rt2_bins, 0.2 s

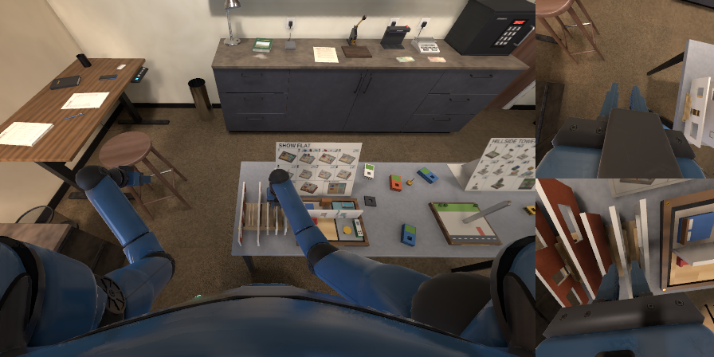R 510 -44 121, 0 0 -100, -1 -100 0, 24. L 535 500 302, 54 0 -84, -1 -100 0, 24. Base. Head 0 56. Camera 101 0 951, 56 0 -83, 0 -100 0

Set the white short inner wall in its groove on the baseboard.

0 128 129 113 128 128 128 190 128 128 128 128 128 128 190 128 128 128 128 128
